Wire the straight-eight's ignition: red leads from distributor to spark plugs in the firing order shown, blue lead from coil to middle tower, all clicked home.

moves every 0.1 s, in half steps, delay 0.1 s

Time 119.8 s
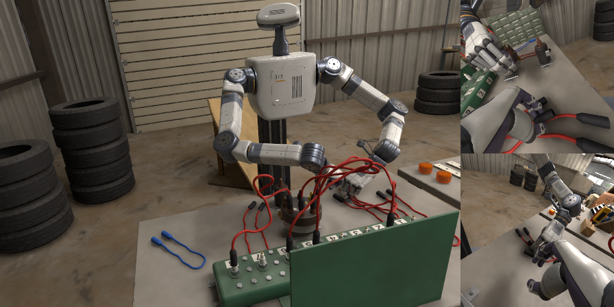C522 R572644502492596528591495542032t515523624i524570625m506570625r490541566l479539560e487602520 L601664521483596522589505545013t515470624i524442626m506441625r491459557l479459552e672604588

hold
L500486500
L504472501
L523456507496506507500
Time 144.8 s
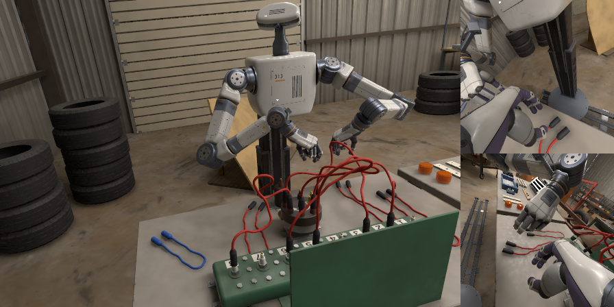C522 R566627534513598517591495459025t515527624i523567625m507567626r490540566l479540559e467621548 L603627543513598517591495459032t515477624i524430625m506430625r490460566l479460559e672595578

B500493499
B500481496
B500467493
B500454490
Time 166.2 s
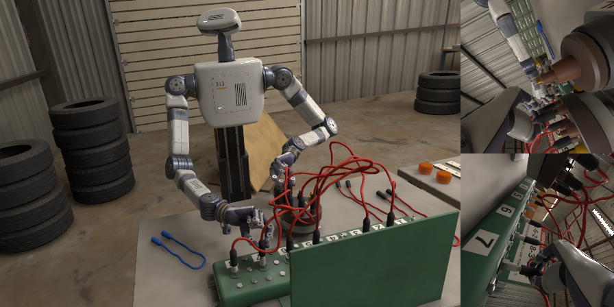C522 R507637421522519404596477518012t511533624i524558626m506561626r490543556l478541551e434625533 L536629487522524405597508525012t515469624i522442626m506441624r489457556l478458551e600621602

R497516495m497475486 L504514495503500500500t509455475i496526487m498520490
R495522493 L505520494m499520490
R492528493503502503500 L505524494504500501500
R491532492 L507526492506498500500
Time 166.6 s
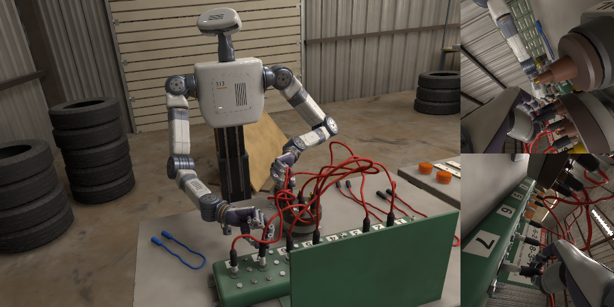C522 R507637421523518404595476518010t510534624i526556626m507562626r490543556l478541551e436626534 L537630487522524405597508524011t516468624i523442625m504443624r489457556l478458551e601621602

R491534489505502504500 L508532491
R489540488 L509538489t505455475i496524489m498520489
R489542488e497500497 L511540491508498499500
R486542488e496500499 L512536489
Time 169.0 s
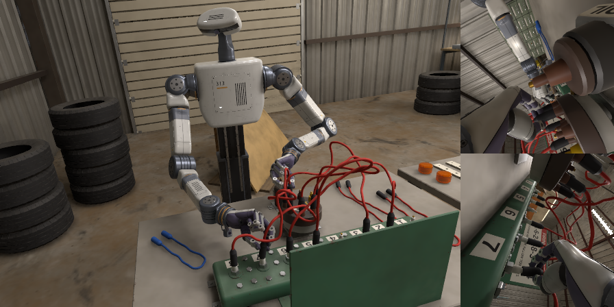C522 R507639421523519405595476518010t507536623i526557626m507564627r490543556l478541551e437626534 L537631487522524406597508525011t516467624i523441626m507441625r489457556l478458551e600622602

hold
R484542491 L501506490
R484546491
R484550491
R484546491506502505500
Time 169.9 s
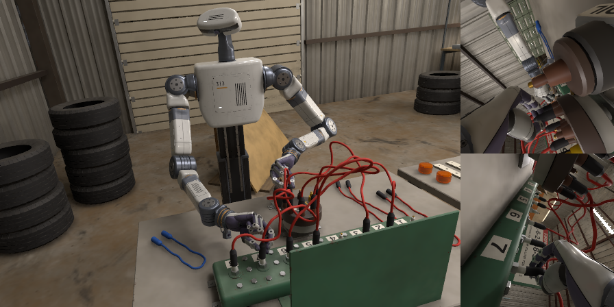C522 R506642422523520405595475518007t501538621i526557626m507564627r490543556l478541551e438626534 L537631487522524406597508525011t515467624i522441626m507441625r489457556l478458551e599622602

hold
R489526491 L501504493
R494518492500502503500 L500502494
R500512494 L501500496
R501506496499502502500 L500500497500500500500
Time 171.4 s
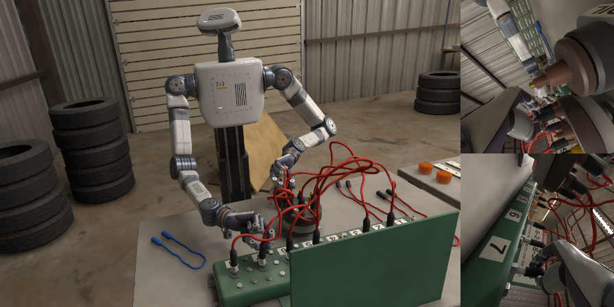C522 R507642422523519405595475518010t501536622i526557626m508565627r490543556l478541551e438626535 L536631487522524406597508525014t515469625i523441626m507440626r489457556l478458551e600622602

Rt505489501i500511499m500509499r500499502l500499501 Lt499506499i499492499m500492499r500501502l500501501
Rt511486502i500515499m499510498r500500504l500498505 Li501493499m500492500r501504504l501503503
Rt511490501i498511499m499503498r500499504 Lt500502500i501496499m500497500r500501505l500501504
Rt508496501i498504500m499498499r500497504 Li501500500r500501503l501501503
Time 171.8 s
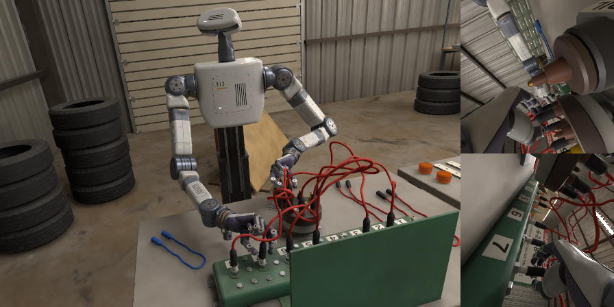C522 R507642421523520405595476518033t508524624i526569625m507574626r490543559l478540554e438626535 L537631487522524406596508525027t515475624i523433625m507432625r490459558l478460553e600622602

R500500503r500497504 Lt500498500r500499505l500499504
Rt502501501r500499504l501500502 Ll501501504
Ri499499500r500500504 L500500500t500499500l501501504
Rr500500502 Lr500500502
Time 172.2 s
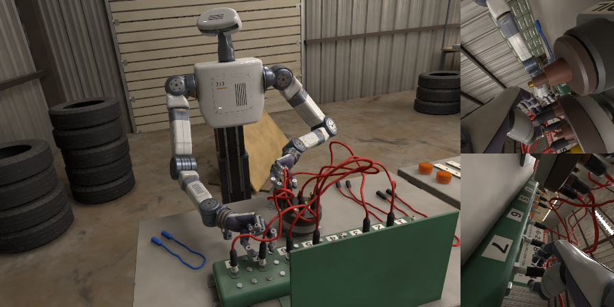C522 R507642421523520405595476518033t514523624i524571625m506571625r490540564l478539557e438626535 L537631487522524406596508525025t515473624i523434626m507433625r490459564l478461558e600622602

R498494506502500501500t501500500r500500502l500500502 L499494507502500501500
R494482516506498505500e445492489 L495486514506500502500r500501501
R485472529512494508500l500500502e401478474 L486476525510498506500r500501501
R473466540516490512500e364450455 L472468532516496509500
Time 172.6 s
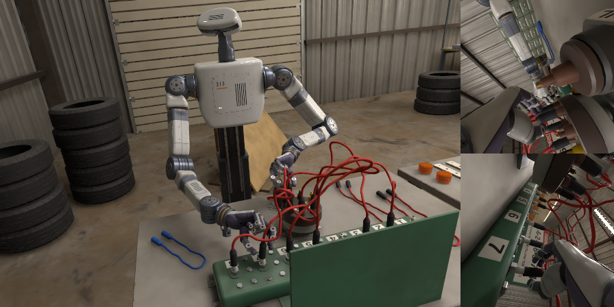C522 R506640423523522405596478518033t515523625i524570625m506571625r490540566l478539559e435626535 L536629489522527406596509525024t515473624i523434626m507433625r490459565l479461559e601621603

R460468545522486514500e355426447 L457466534519494512500
R445478545527484518500e367416455 L433472524525492514500
R430490543531484519500e392426471 L413484511529492518500
R423500539534484522500 L395492501531492519500
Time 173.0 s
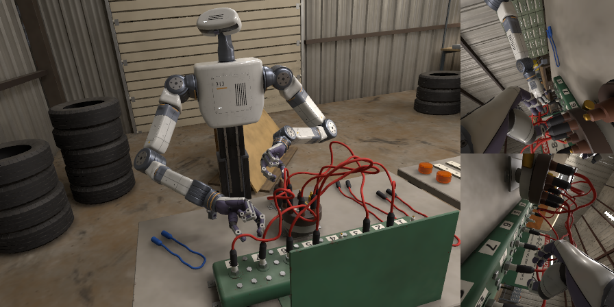C522 R498636432528538412596484523033t515523624i524570625m506571625r490540566l478539559e409614527 L527624495523541412594512531024t515473624i523434626m507433625r490460566l479461559e599623599

R419504535534482522500 L389498496532492521500
R417504531534482522500 L386500493532492521500
R417504531534482522500 L388502491531492519500
R420504531534482522500 L388502491531492519500e389518421
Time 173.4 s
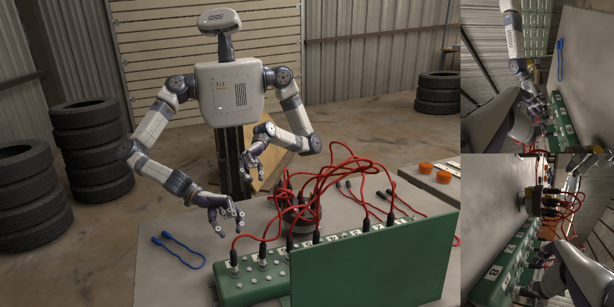C522 R483637439530560426595492531033t515523624i524570625m506571625r490540566l479539559e394604526 L506625495521562424591517539024t515473624i523434626m507433625r490460566l479461559e578634587

R420506531533480523500 L390502491534490519500e415498406
R421508529533480523500 L393504491532490521500e417492416
R421506529531482522500 L397506489532492521500e407492442
R420508531534482522500 L403512492532492521500e419488450
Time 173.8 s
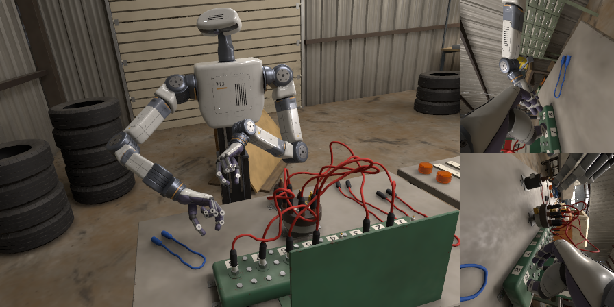C522 R466640447527580447590498543033t515523624i524570625m506571625r490540566l479539559e385595525 L482626494516581443585518549024t515473624i523434626m507433625r490460566l479461559e553635570

R418506529533482523500 L410514493532492521500e444478443
R421508529533482523500 L422522492532492521500e466474438
R422510528533484523500 L429526490532492521500e478474440
R421510529533484523500 L437530490532492521500e485474447
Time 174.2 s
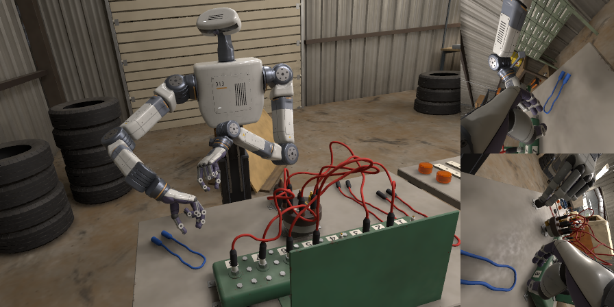C522 R452641453521591465586500552033t515523624i524570625m506571625r490540566l479539559e383590524 L468630494509591460580517557024t515473624i523434626m507433625r490460566l479461559e545632561

R421508529533482523500 L440532492532490521500e490474451
R421510532533482523500 L447536493532490521500e491478462
R424510529531482522500 L450538493531492519500e491482471
R429516526531482522500 L456540493532492521500e490484478
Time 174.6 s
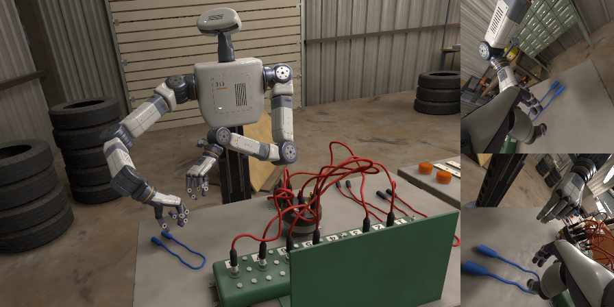C522 R437643461509599488579500561033t515523624i524570625m506571625r490540566l479539559e384586522 L456636494499598481575513565024t515473624i523434626m507433625r490460566l479461559e542627552

R439524524533482523500 L458542493531492522500e494486479
R457540515533484523500 L466544494530490521500e499486480
R475552507528484522500 L471544493527492518500e502488483
R492550501522488517500 L478534494522494514500e502490486
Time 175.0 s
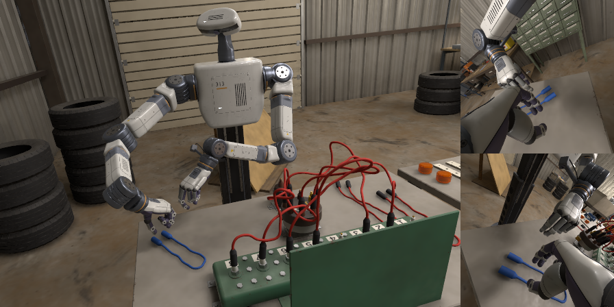C522 R425649466496600509572497569033t515523624i524570625m506571625r490540566l479539559e389585517 L448644493487599501569508572024t515473624i523434626m507433625r490460566l479461559e541624548

R500538500515492513500 L487524497515496510500e502492489
R503518500508496507500 L493510499509498505500
R500506500
L500500500500500500500
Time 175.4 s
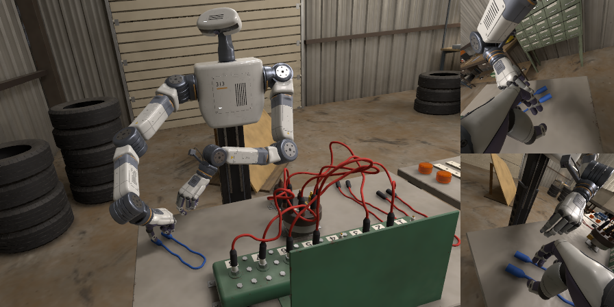C522 R425655466489598518569495573033t515523624i524570625m506571625r490540566l479539559e399587511 L445649493481598511567505574024t515473624i523434626m507433625r490460566l479461559e541622545

hold
hold
hold
R493508508
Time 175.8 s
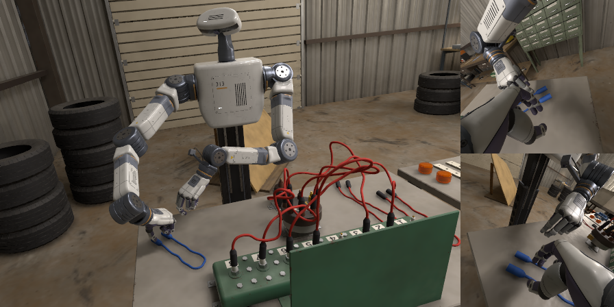C522 R425655466488598518569495573033t515523624i524570625m506571625r490540566l479539559e400587511 L445649493481598510567505574024t515473624i523434626m507433625r490460566l479461559e541622545

R485516514500498500500
R476528521 L499500502
R475534523500498500500
R481538518
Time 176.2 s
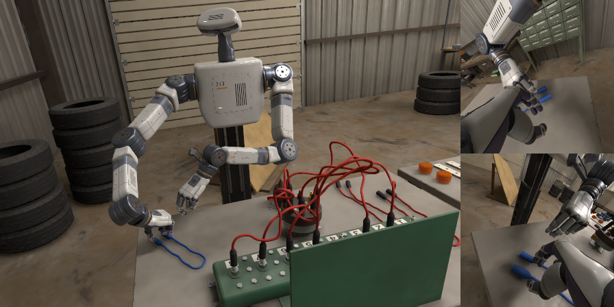C522 R422658469488598518568495573033t515523624i524570625m506571625r490540566l479539559e398588513 L445649493481598510567505574024t515473624i523434626m507433625r490460566l479461559e541622545

R491534511
R497530503
R500524500
R501514498
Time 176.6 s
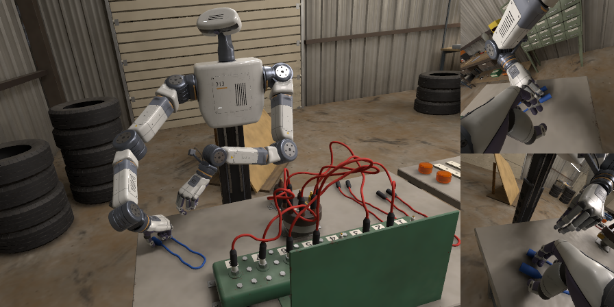C522 R420665471488598518568495573032t515523624i524570625m506570625r490540566l479539560e397591514 L445649493481598510567505574024t515473624i523434626m507433625r490460566l479461559e541623545

hold
hold
Rt500505500i500496500m500496500
hold
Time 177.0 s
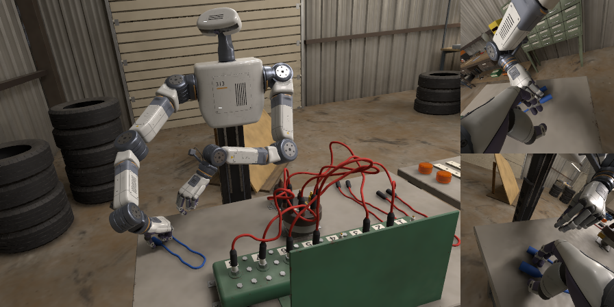C522 R420666470488598518568495573032t515523624i524570625m506570625r490540566l479539559e399592514 L445649493481598510567505574024t515473624i523434626m507433625r490460566l479461559e541622545

Rt500505500i500496500m500495500
Rt500505500i500495500m500495500
Rt500505500m500495500
Rt500505500i500495500m500495500
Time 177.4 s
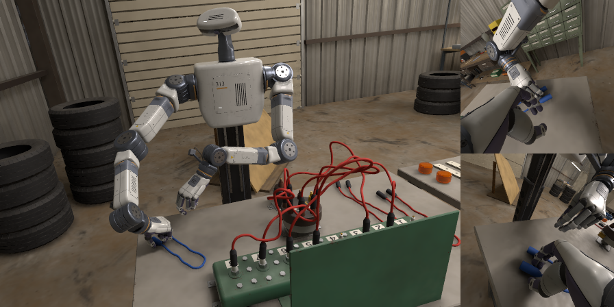C522 R420666470488598517568495573022t515527625i524564625m506563625r490540566l479539559e398592514 L445649493481598510567505574024t515473624i523434626m507433625r490460566l479461559e541622545

Rt500506500i500495500m500495500
Rt500506499i500495500m500495500
Rt500502499i500497500m499500500
Rt500509498i499498499m500498499r500500499
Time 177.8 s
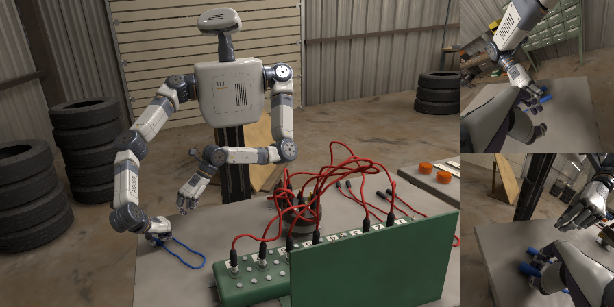C522 R420665470488598517568495573015t515529625i524560626m506559626r490540566l479539559e398592514 L445648493481598510567505574024t515473624i523434626m507433625r490460566l479461559e541622545

Rt501516496i499495498m500495498r500500497l500500497
Rt502520494i499492497m500492497l501500497
Ri499492497r500500497
Rt501519494i498491497m499491496r500500497l501501498
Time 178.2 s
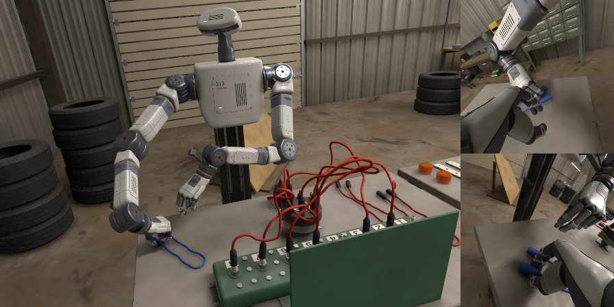C522 R420666470488598518568495573013t516532625i524560625m507559625r490540563l479539557e398592514 L445649493481598510567505574024t515473624i523434626m507433625r490460566l479461559e541622545

Rl501501498
Rr500500497l500500498
Rr500500497l500500498
hold
Rr500501497l500501498
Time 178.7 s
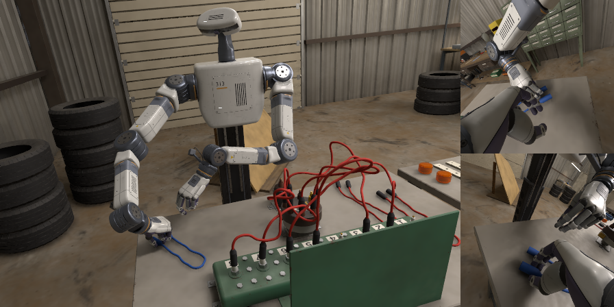C522 R420666471488598518568495574013t515532625i523560625m506559625r490540559l479540554e398592514 L445648493481598510567505574024t515473624i523434626m507433625r490460566l479461559e541622545

hold
hold
R500492500499498502500r499501499l500501498 Lt500504500i500496500m500496500
R498480499495494503500
R495460488488488508500t502516495i499492497m500492497r500501499
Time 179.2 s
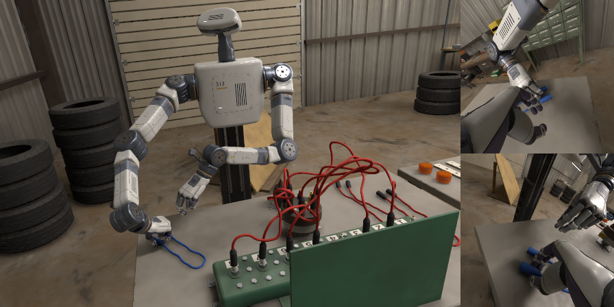C522 R420665471487598517567496574013t515532625i523560625m506559625r490541557l478541551e398592514 L445649493481598510567505574028t515474624i523432626m507432625r490460566l479461559e541623545

R488450474484484512500t501513496i499493498m500494498r500502499 L498500499
R477458448482482514500 L492500488e500486482
R468478424482482514500 L481500473e498470460
R462494410482484511500m500493497 L465502445e485442436
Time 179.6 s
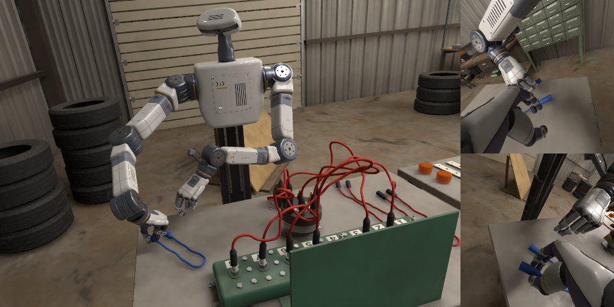C522 R416657464479598505559508580014t515531625i523560625m506560626r490543556l478542551e395587514 L444648492481598510567505574032t515477624i523430626m507429625r490460566l479461559e541622545

R463500412485486511500t502515495m499492496 L451504425e467422423
R470500434488488508500t502517495i499492497m499491496 L447510418e454414428
R482498457492492506500t502519494i499491497m499490496 L450520427e447424445
R490498481m500491496 L469528454e460446467
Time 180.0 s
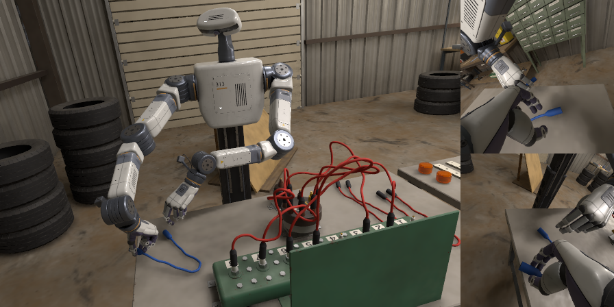C522 R410657449473596495551519584013t515531625i524560625m506559625r490543556l478542551e409583505 L435650479482598511567505574032t515477624i523430626m507429625r490460566l479461559e535609532

Rt502513496i499494498m500493497 L486532480e480470483
L498524496
hold
hold
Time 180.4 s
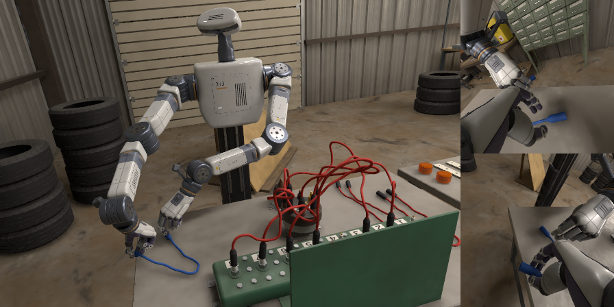C522 R409656447472596493550521584014t515531625i524560625m506559625r490543556l478542551e414582503 L432655475481598510567505574032t515477624i523430626m507429625r490460566l479461559e530601527

hold
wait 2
R499500502
hold
hold
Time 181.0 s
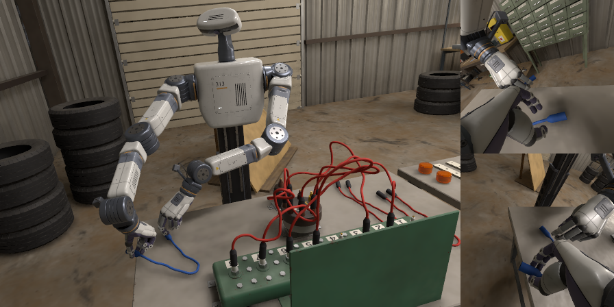C522 R409657447472596493550521584014t515531625i524560625m506559625r490543556l478542551e414582503 L432655475481598510567505574032t515477624i523430626m507429625r490460566l479461559e530602527

hold
R501500498 L501500498
R505500497500498500500 L505500497500498500500 B500500498
R514500493t503514496 L512500495 B500500495
R521500492500496500500 L517500493500496500500 B500499492
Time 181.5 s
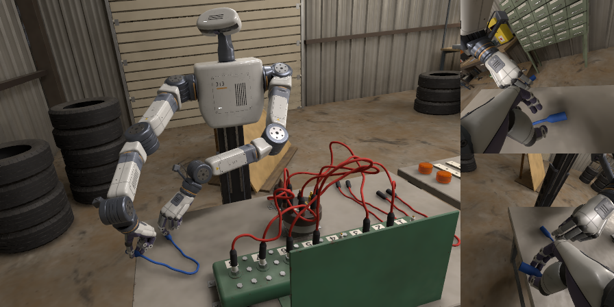C522 R409657447472596493550521584014t515531625i524560625m506559625r490543556l478542551e414582503 L432655474481598510567505574032t515477624i523430626m507429625r490460566l479461559e530602527

R526500488500496500500 L522500493500496500500 B500499490
R526500488500496500500 L521500492500496500500 B500499490
R522500490500496500500 L518500495500496500500 B500499491
R515498495 L514500496 B500499494
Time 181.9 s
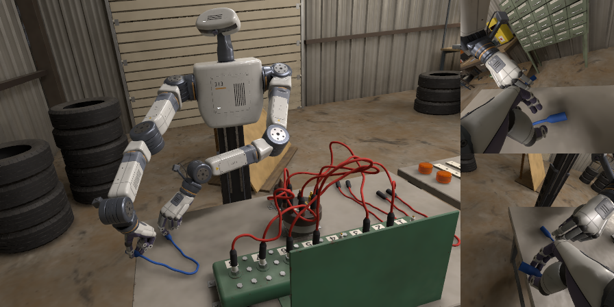C522 R408657447472596493550520584014t515531625i524560625m506559625r490543556l478542551e420581503 L432655475481598510567505574032t515477624i523430626m507429625r490460566l479461559e531602526

L506500500
hold
hold
Le501494496
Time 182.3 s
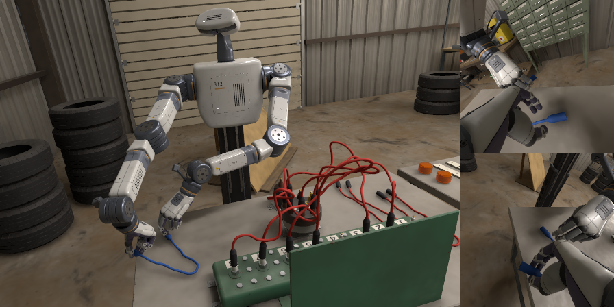C522 R408656447472596493550521584014t515531625i524560625m506559625r490543556l478542551e422581502 L432655475481598510567505574032t515477624i523430626m507429625r490460566l479461559e531603525

Le506478484
Le510462474
Le511452470
Le507450471
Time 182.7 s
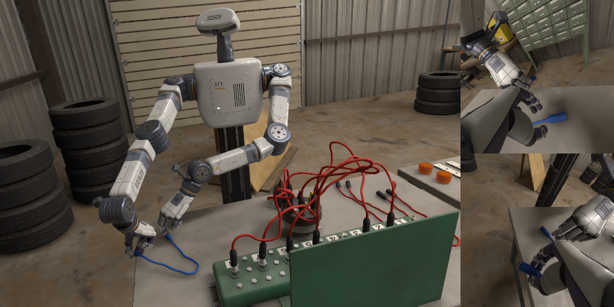C522 R408656447472596493550521584014t515531625i524560625m506559625r490543556l478542551e423581502 L432655475481598510567505574032t515477624i523430626m507429625r490460566l479461559e532599523

Le503448473
L500500500500502500500e497456479
L496502502500506500500e494472489
L492508506500512500500
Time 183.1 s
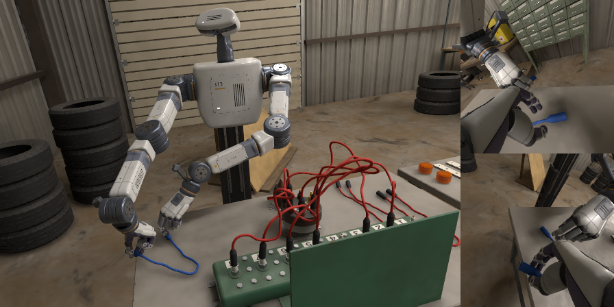C522 R408656447472596493550521584014t515531625i524560625m506559625r490543556l478542551e423581502 L432655475481598510567505574032t515477624i523430626m507429625r490460566l479461559e533590518

L484516510500522500500
L481522510500528500500
L479526511502530501500
R500500500 L484528510502524501500
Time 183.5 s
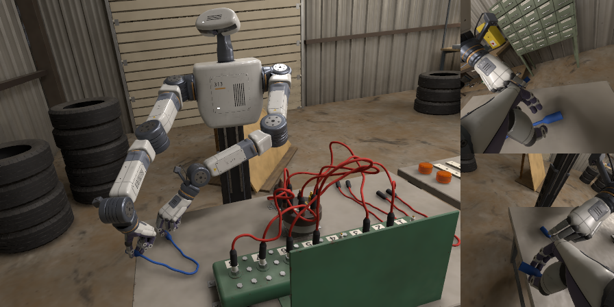C522 R408656447472596493550521584014t515531625i524560625m506559625r490543556l478542551e423581502 L430658476483598512576505565032t515477624i523430626m507429625r490460566l479461559e529590518

L489530506500516500500
L495532503
L499528502e482506508
L500522500500502500500e488500505
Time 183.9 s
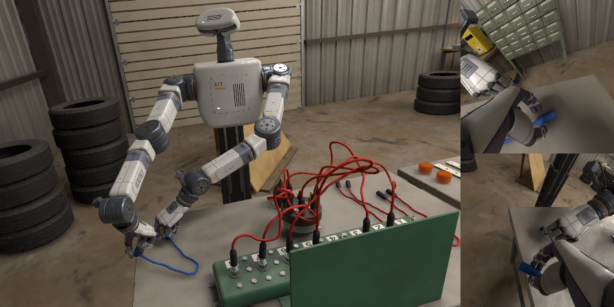C522 R408656447472596493550520584014t515531625i524560625m506559625r490543556l478542551e423581502 L427663478484598515583505555032t515477624i523430626m507429625r490460566l479461559e524593522

hold
hold
hold
Lt500495500i500505500m500505500
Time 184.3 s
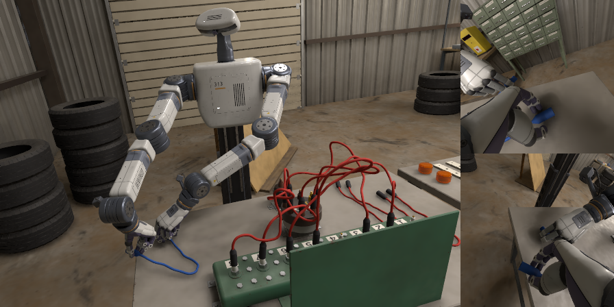C522 R409656448472596493550521584014t515531625i524560625m506559625r490543556l478542551e423581502 L427666478484598515584505555032t515477624i523430626m507429625r490460566l479461559e522593522

hold
Li500506500m500505500
Lt500495500i500506500m500505500
Li500506500m500505500
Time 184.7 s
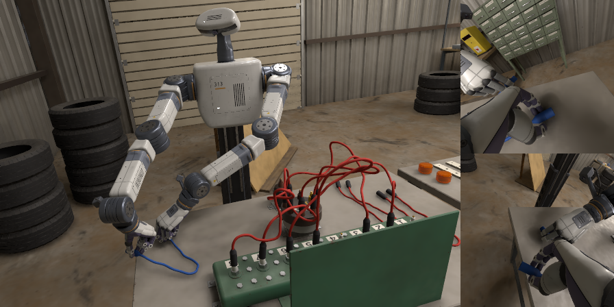C522 R409656448472596493550521584014t515531625i524560625m506559625r490543556l478542551e423581502 L427666478484598515584505555023t515473624i523435626m507435625r490460566l479461559e522593522

Lt499496500i500506500m500505500
Lt499496500i500506500m500505500
Lt499500500i500501499m500505500
Lt500496499i500503499m499501500
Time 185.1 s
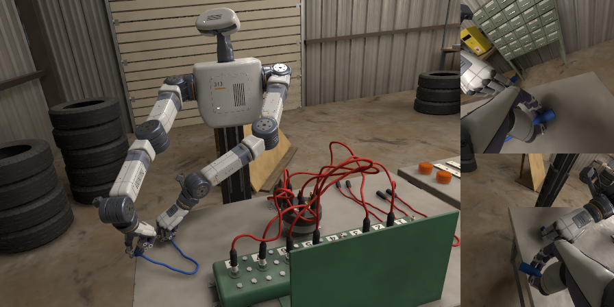C522 R408656448472596493550521584014t515531625i524560625m506559625r490543556l478542551e423581502 L427665478484598515584505555016t515471625i524441626m507440626r490460566l479461559e522593522

Lt501489497i499506498m499503498r500500498l500499498
Lt502482494i499509497m499506496r500500497l501500497
Lt502481494i498509497m500507497l501500497
Li498510496r500500497l501500497
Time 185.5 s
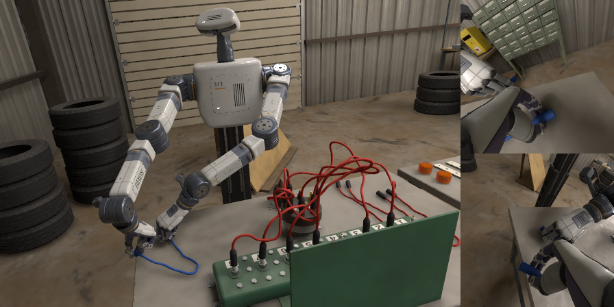C522 R408656448472596493550521584014t515531625i524560625m506559625r490543556l478542551e423581502 L427666478484598515584505555014t515469624i524441626m506441625r490460564l479461557e522593522

Lm500507497r500500497
Ll500500498
Lr500500497l500500498
hold
Lr500499497l500499498
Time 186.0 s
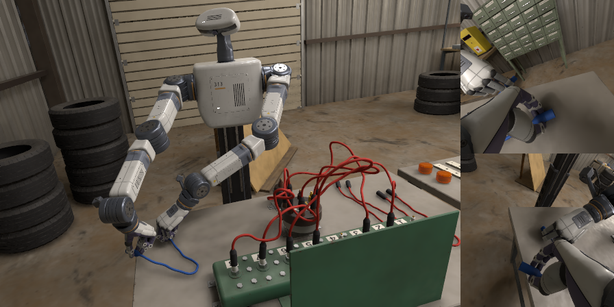C522 R408656447472596493550521584014t515531625i524560625m506559625r490543556l478542551e423581502 L427666478484598515584505555013t515469624i524441625m507441625r490460560l479461554e522593522

hold
Rt503513496i498493497m500492496
Lr499499499l500499499
hold
hold
